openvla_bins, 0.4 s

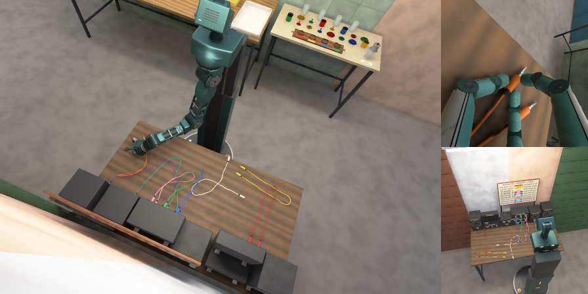R -548 -22 1486, -60 -22 77, 44 -89 9, 21, tips 0 -18 152, 17 10 152, -17 10 152. Base. Camera 1374, 11 -47 -88

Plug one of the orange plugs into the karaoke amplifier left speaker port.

128 129 128 128 128 128 33 128 130 128 126 127 128 130 127 128 128 128 128
